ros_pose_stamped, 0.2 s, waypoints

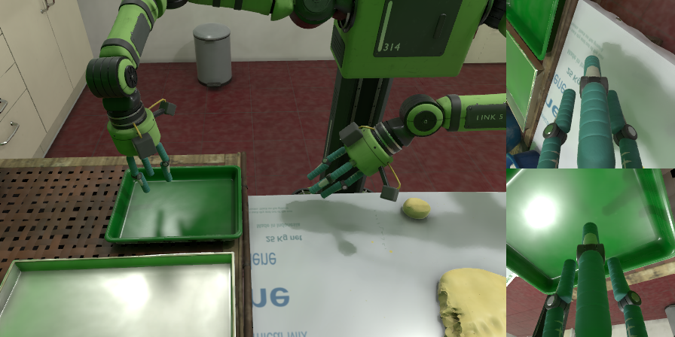R 328 -550 79, 0 13 -99, 0 -99 -13, 43. L 357 -216 74, 5 -72 -69, -78 40 -47, 39. Camera 903 -370 611, -75 3 -67, 4 100 0
right_pose: {position: {x: 0.3277, y: -0.5496, z: 0.0787}, orientation: {x: -0.998, y: 0.002, z: 0.001, w: 0.066}}
right_gripper: {position: 0.0426}
left_pose: {position: {x: 0.3575, y: -0.2164, z: 0.0743}, orientation: {x: 0.408, y: -0.823, z: 0.364, w: 0.152}}
left_gripper: {position: 0.0389}

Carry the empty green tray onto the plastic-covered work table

right_pose: {position: {x: 0.3225, y: -0.6102, z: 0.0727}, orientation: {x: -0.991, y: 0.002, z: 0.000, w: 0.134}}
left_pose: {position: {x: 0.3538, y: -0.2889, z: 0.0623}, orientation: {x: 0.162, y: -0.860, z: 0.478, w: 0.076}}
